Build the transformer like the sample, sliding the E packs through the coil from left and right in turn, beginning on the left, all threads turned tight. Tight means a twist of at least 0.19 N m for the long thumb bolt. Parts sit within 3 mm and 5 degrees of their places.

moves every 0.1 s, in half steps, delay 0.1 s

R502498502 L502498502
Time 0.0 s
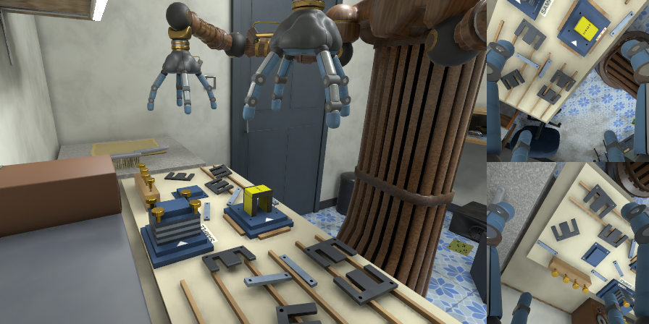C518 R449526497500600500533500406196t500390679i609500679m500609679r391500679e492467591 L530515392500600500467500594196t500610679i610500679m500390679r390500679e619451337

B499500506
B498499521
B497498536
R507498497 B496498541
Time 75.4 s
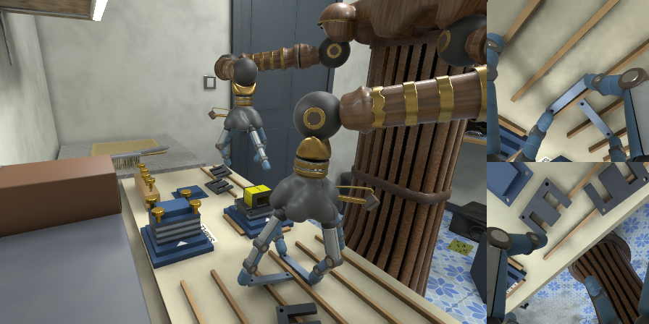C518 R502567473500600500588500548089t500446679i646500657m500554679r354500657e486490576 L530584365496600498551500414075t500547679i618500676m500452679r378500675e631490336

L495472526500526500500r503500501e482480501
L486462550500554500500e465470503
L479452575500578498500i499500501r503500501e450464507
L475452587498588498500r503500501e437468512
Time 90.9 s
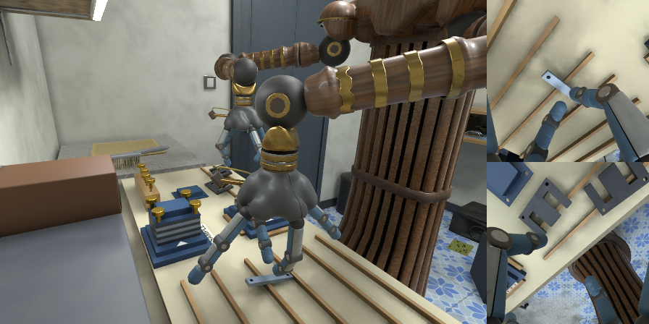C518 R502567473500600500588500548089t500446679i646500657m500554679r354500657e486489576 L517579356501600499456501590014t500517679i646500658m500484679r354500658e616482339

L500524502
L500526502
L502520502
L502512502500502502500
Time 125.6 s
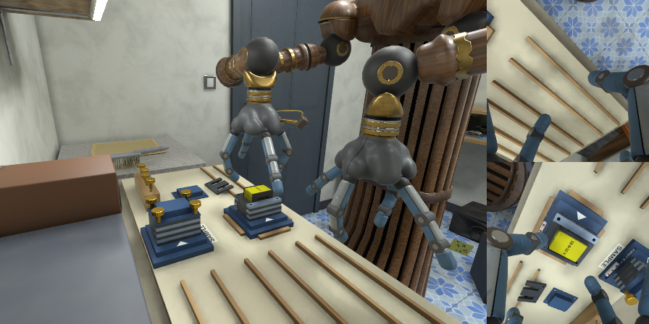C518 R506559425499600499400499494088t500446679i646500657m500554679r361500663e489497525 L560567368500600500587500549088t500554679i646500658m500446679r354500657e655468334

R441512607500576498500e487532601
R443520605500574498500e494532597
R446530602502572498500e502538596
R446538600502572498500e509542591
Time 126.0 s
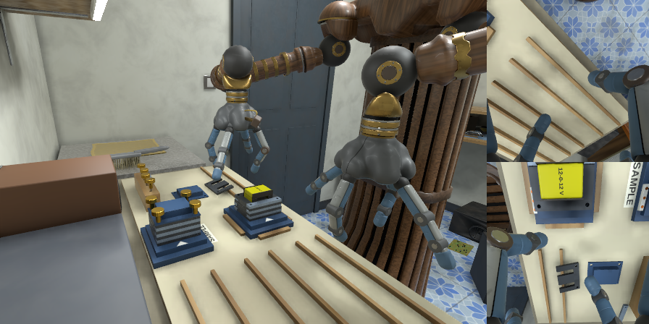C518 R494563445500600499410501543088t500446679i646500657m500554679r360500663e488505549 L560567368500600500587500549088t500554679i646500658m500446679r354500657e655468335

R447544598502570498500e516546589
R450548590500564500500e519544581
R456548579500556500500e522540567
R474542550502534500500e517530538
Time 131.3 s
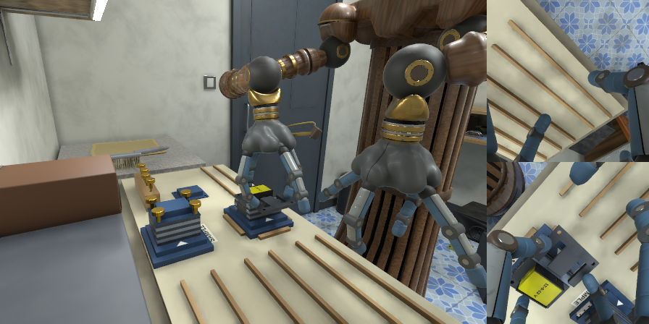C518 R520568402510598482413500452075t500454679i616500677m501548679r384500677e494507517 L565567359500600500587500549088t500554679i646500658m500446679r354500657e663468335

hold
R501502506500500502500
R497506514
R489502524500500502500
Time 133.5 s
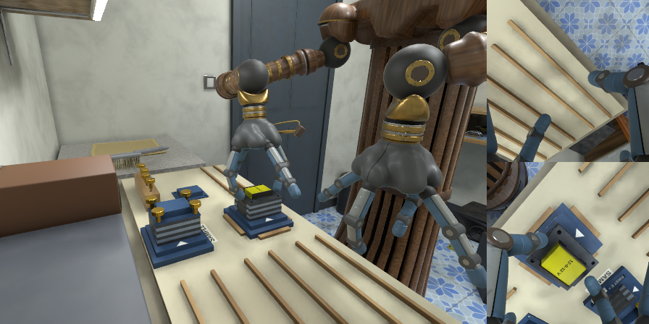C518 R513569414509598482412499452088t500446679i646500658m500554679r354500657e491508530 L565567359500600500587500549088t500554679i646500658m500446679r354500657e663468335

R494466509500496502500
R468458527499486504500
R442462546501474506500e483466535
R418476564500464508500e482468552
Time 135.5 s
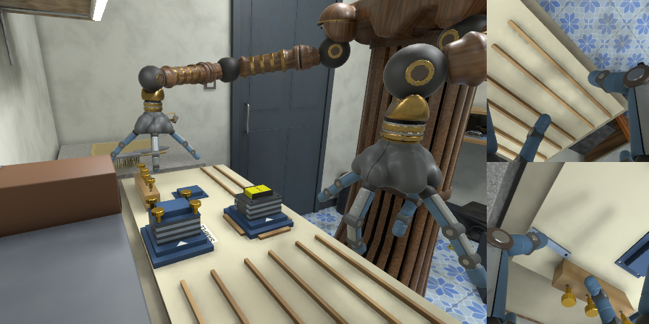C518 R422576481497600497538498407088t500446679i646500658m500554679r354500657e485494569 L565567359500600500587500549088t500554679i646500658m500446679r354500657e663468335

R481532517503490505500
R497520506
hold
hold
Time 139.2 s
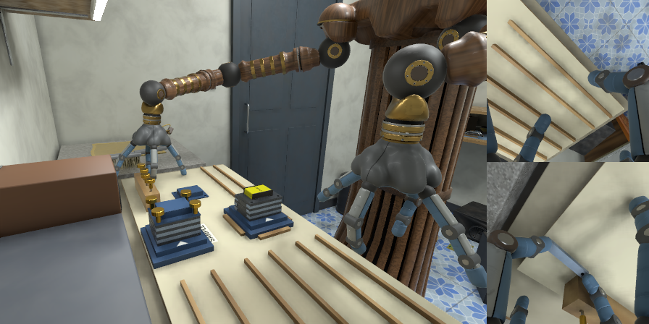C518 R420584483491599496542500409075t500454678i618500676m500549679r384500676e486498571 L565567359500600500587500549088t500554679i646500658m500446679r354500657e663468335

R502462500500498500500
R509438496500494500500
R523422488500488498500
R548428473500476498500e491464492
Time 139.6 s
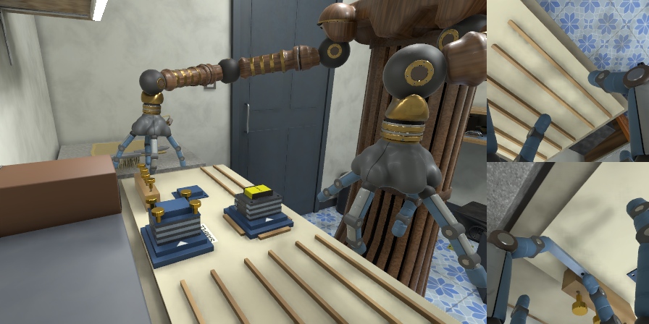C518 R422572481491600496546500411075t500454678i616500677m500549679r385500677e486493572 L565567359500600500587500549088t500554679i646500658m500446679r354500657e663468335

R572448455502462498500e494470489
R588472444502454498500e496488481
R596490437503450496500e495496471
R598500435501448496500e496500469
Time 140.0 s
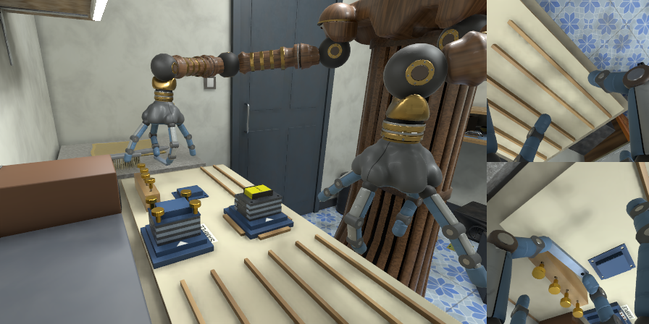C518 R440565469494600495573501431075t500454678i616500677m500549679r385500677e485488570 L565567359500600500587500549088t500554679i646500658m500446679r354500657e663468335

R598498437500446498500
R597498439500448498500
R600498438501448496500e497502455
R598498437501448496500e497502451
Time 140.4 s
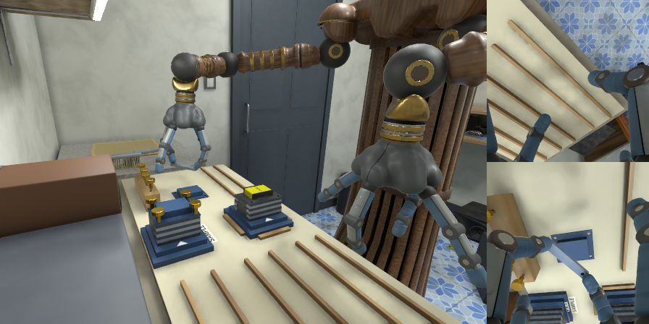C518 R462565455497600494594500466075t500454678i616500677m500549679r385500677e484488562 L565567359500600500587500549088t500554679i646500658m500446679r354500657e663468335

R598496437498448498500e498504447
R598498437498448498500e499502441
R598498437498448498500
R598496437496448499500
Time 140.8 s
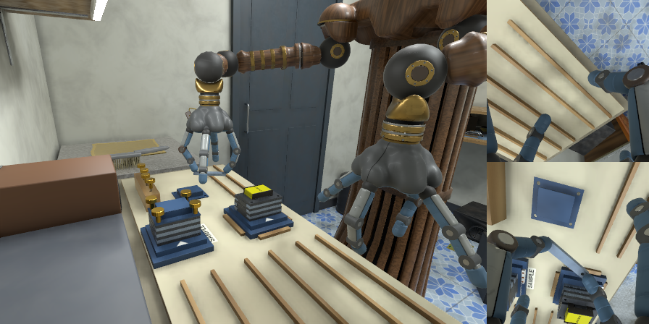C518 R483565441501600493600499506075t500454678i616500677m500549679r385500677e484489550 L565567359500600500587500549088t500554679i646500658m500446679r354500657e663468335

R595496439496448499500e506508438
R593498442496452499500e507500432
R583500449496458499500
R555504466496470499500
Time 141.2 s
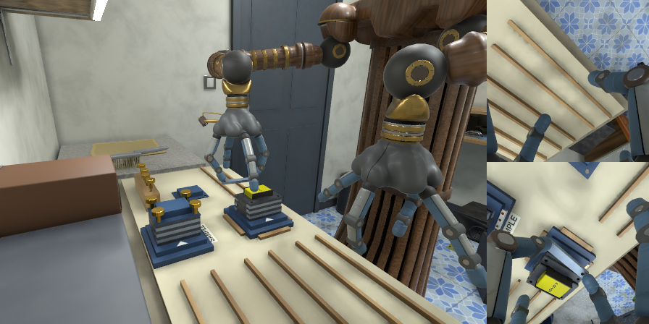C518 R504565427504600492591500542075t500454678i616500677m500549679r385500677e485489536 L565567359500600500587500549088t500554679i646500658m500446679r354500657e663468335

R530510483498484498500
R511508496
hold
R500498502498500500500
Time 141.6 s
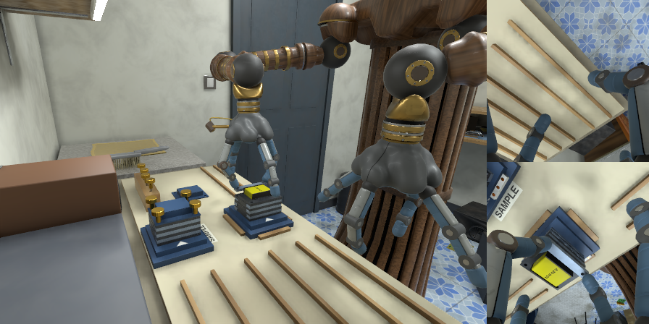C518 R507566425505600492588499548075t500454678i616500677m500549679r385500677e486490533 L565567359500600500587500549088t500554679i646500658m500446679r354500657e663468335

R502498502
hold
R504504501
R508508500500500502500
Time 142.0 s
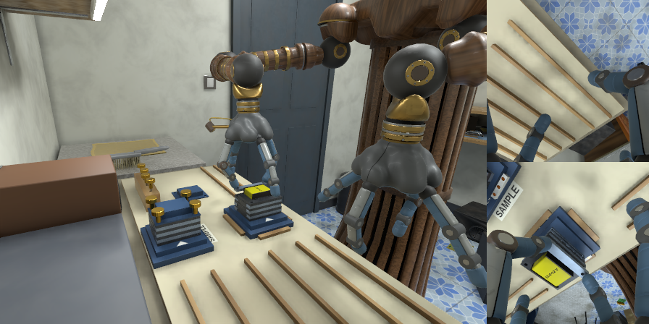C518 R508567424505599492587499549075t500454678i616500677m500549679r385500677e486491533 L565567359500600500587500549088t500554679i646500658m500446679r354500657e663468335

R508510500
R506508499t500512496r499500500
R504506501t500508498i507500496m500487496r492500496
Rt500499499i517500491m500497498r480500489
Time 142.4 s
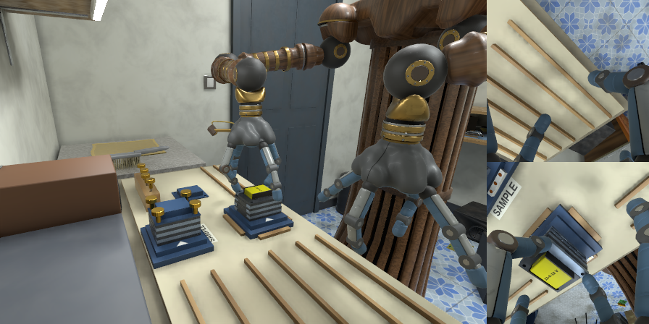C518 R509569424505600492587500549075t500454678i617500676m500549679r383500676e486492532 L565567359500600500587500549088t500554679i646500658m500446679r354500657e663468335

Rt500493500i523500486m500504499r478500486
Rt500492500i520500487m500506500r480500486
Ri515500489m500507501r487500491
Rt500498501m500503501r492500494
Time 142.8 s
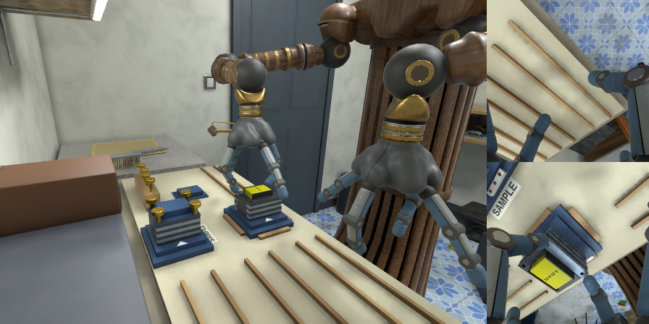C518 R509569424505600492587500549087t500446678i643500660m500553679r358500661e486492532 L565567359500600500587500549088t500554679i646500658m500446679r354500657e663468335

Rr496500497
Ri502500498
hold
hold
Ri503500497
hold
hold
R499498504
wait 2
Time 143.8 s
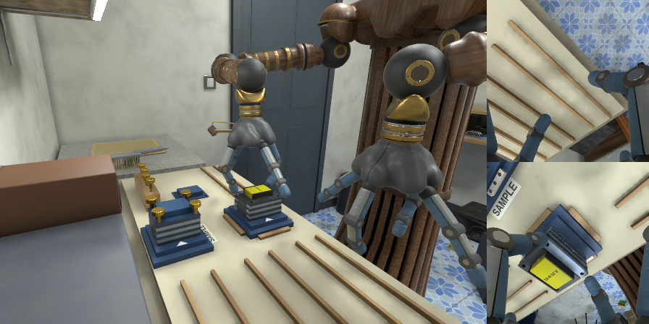C518 R509569424505600492587500549088t500446679i644500660m500554679r354500657e486492533 L565567359500600500587500549088t500554679i646500658m500446679r354500657e663468335

R502498502
Rt500504500i502500498m500497500
Rt500509500m500491500
Rt500513500m500488500
Rt500502499m500498499
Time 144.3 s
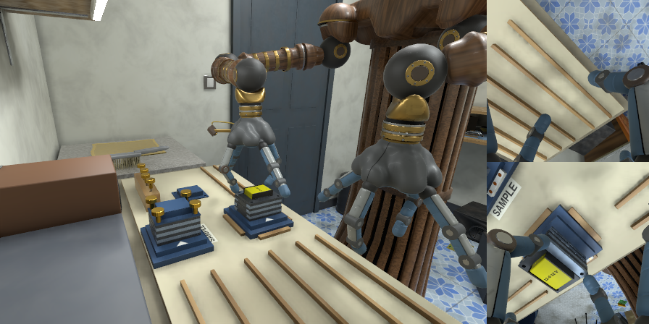C518 R509569424505600491587500549075t500453680i643500660m500548679r354500657e486492533 L565567359500600500587500549088t500554679i646500658m500446679r354500657e663468335

Rt500506498i502500498m500493498r502500502
Rt500510496i498500501m500485495r505500505
Rt500514495i494500505m500480493r508500507
Ri493500506r508500507
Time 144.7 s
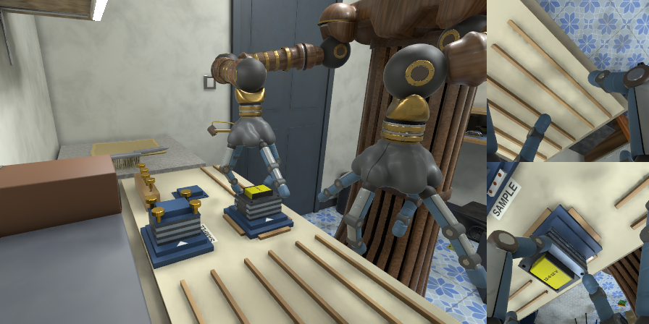C518 R509569424505600492587500549075t500454679i636500666m500548679r360500663e486492533 L565567359500600500587500549088t500554679i646500658m500446679r354500657e663468335

R500498502i494500504r508500506
Ri495500504r508500506
Rr506500504
Rt500509497i502500498m500486496r499500500
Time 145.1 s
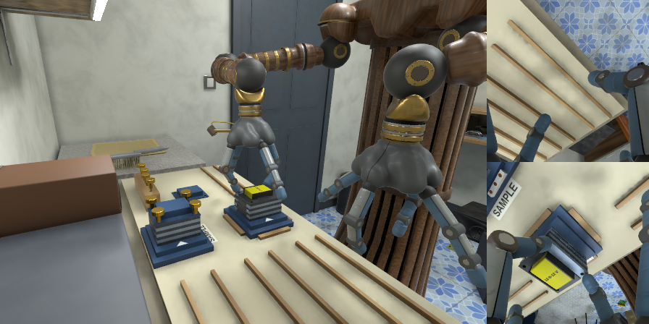C518 R508569424505600492587500549075t500454679i631500669m500548679r368500669e486492532 L565567359500600500587500549088t500554679i646500658m500446679r354500657e663468335

Rt500500499i509500493m500497498r491500493
Rt500493500i514500489m500505500r489500491
Rt500492500i512500490m500506500r489500491
Rr493500494
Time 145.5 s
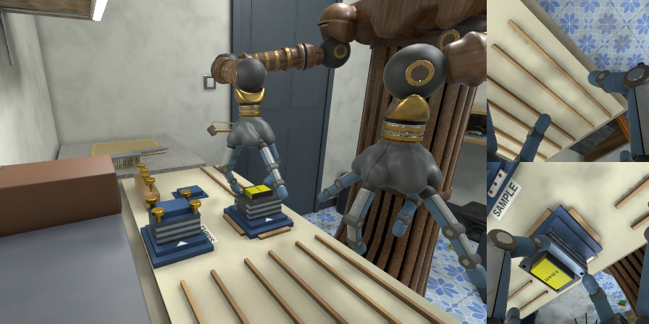C518 R509569424505600492587500549083t500448679i644500660m500551679r358500661e486492532 L565567359500600500587500549088t500554679i646500658m500446679r354500657e663468335

Rt500498500
Ri505500496
Ri505500496
hold
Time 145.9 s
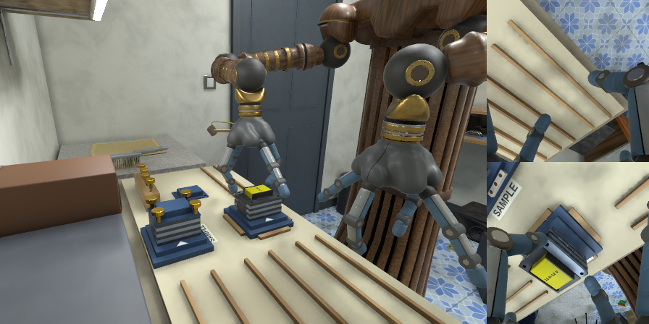C518 R508569424505600492587500549088t500446679i645500659m500554679r354500658e486492532 L565567359500600500587500549088t500554679i646500658m500446679r354500657e663468335

Ri502500498
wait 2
Rt500498501i498500501m500503501r502500501
Rt500484504i490500508m500516504r510500508
Rt500468504i478500515m500536504r522500515
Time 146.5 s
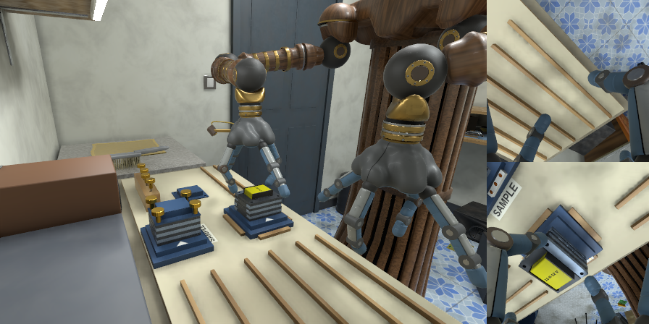C518 R508569424505600492587500549092t500444680i644500659m500555680r356500659e486492532 L565567359500600500587500549088t500554679i646500658m500446679r354500657e663468335

Rt500456501i470500518m500546500r530500518
Rt500462497i474500514m500540496r526500514
Rt500477495i484500507m500523495r516500507
Rt500490497
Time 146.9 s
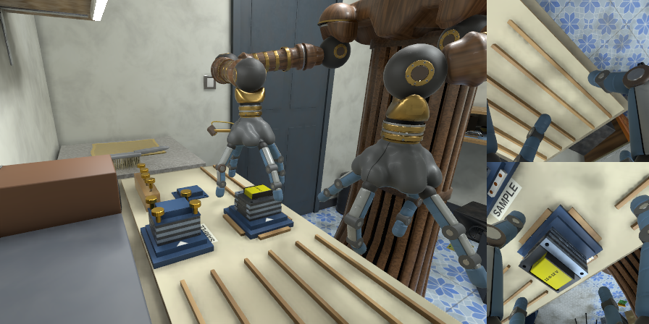C518 R508569424505600492587500549194t500393680i612500678m500607680r388500678e486492532 L565567359500600500587500549088t500554679i646500658m500446679r354500657e663468335

hold
hold
hold
R499486504
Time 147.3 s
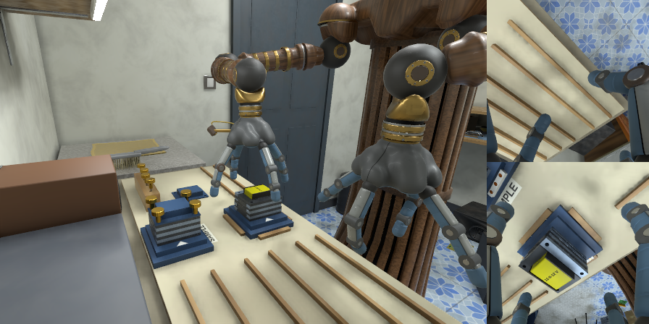C518 R508569424505600492587500549196t500390679i610500679m500610679r390500679e486492532 L565567359500600500587500549088t500554679i646500658m500446679r354500657e663468335

R495472505
R481464515e496480511
R467464524t500503500i497500500m500497500r503500500e494476521
R453472534502500502500t500509500i492500500m500491500r508500500e493480525
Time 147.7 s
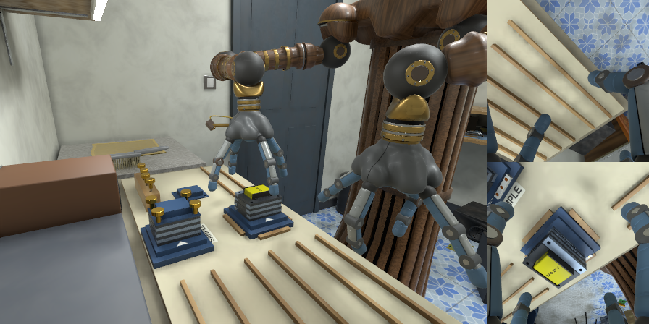C518 R504562426504600491587500549196t500391679i609500679m500609679r391500679e485488536 L565567359500600500587500549088t500554679i646500658m500446679r354500657e663467335

R444482538504500503500t500512500i488500500m500488500r512500500e493484525
R437492541504500501500t500510500i489500500m500488500r511500500
R433500542504500501500t500507500i489500500m500489500r511500500
R435510542504500503500t500505500i489500500m500489500r511500500
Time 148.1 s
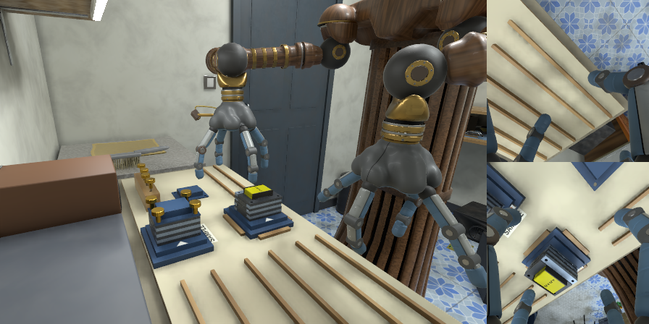C518 R492560433503600494587500549173t500403679i596500679m500595679r404500679e484486543 L565567359500600500587500549088t500554679i646500658m500446679r354500657e663468335

R439516541504502503500t500505500i489500500m500488500r511500500
R444520538t500506500i489500500m500488500r511500500e499502516
R447522535504500503500t500508500i489500500m500488500r511500500
R451522533t500508500i489500500m500488500r511500500
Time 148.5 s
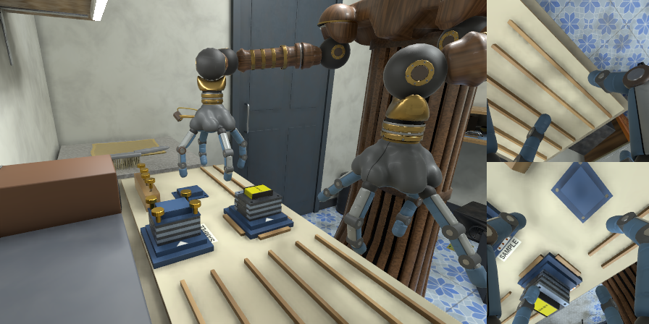C518 R479564442502600496588500548151t500410679i582500679m500581679r418500679e483486549 L565567359500600500587500549088t500554679i646500658m500446679r354500657e663468335

R455526532502500502500t500509500i488500500m500488500r511500500
R460526529502500500500t500509500i488500500m500488500r512500500
R463524525504500501500t500509500i488500500m500488500r512500500
R467522524t500509500i488500500m500488500r512500500
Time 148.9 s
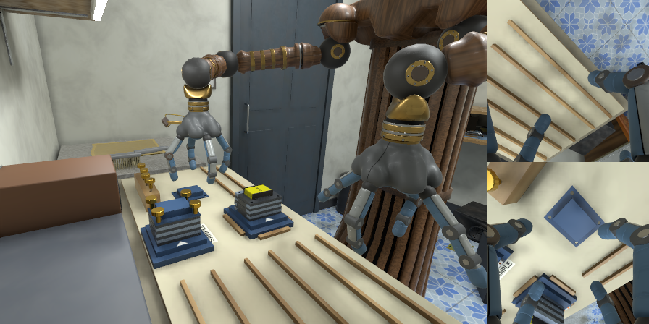C518 R467571448502600499587499549122t500423679i566500679m500565679r433500679e484489552 L565567359500600500587500549088t500554679i646500658m500446679r354500657e663468335

R472520521t500509500i488500500m500488500r512500500e501506504
R474520519502500502500t500511500i488500500m500490500r512500500e502504502
R477518516t500512500i494500500m500495500r506500500e502506500
R486516510t500513500i495500500m500496500r505500500
